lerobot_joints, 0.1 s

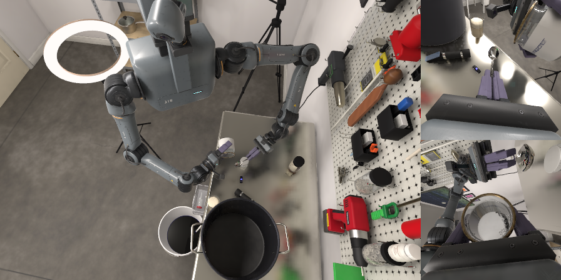R joints 16 12 -44 86 -69 22 -82, 265 150 186, -37 92 7, -6 5 -100, 80. L joints 70 82 -115 116 -18 20 -143, 335 246 132, 14 -77 -63, -98 -18 -1, 6. Torso joints 672. Base. Camera 746 -121 1251, -46 16 -87, 36 93 -1
{"right_j1.pos": 15.5, "right_j2.pos": 11.7, "right_j3.pos": -44.4, "right_j4.pos": 85.6, "right_j5.pos": -68.7, "right_j6.pos": 22.2, "right_j7.pos": -82.0, "right_grip.pos": 85, "left_j1.pos": 70.0, "left_j2.pos": 81.5, "left_j3.pos": -115.4, "left_j4.pos": 116.4, "left_j5.pos": -18.0, "left_j6.pos": 20.2, "left_j7.pos": -142.6, "left_grip.pos": 7, "t1.pos": 671.5, "forward.pos": 0.0, "left.pos": 0.0, "turn_left.pos": 0.0}

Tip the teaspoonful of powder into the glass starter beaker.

{"right_j1.pos": 15.3, "right_j2.pos": 11.6, "right_j3.pos": -44.2, "right_j4.pos": 85.4, "right_j5.pos": -68.7, "right_j6.pos": 22.5, "right_j7.pos": -81.6, "right_grip.pos": 75, "left_j1.pos": 70.3, "left_j2.pos": 81.4, "left_j3.pos": -115.2, "left_j4.pos": 116.4, "left_j5.pos": -19.0, "left_j6.pos": 20.4, "left_j7.pos": -142.5, "left_grip.pos": 0, "t1.pos": 671.5, "forward.pos": -0.1, "left.pos": 0.0, "turn_left.pos": 0.0}
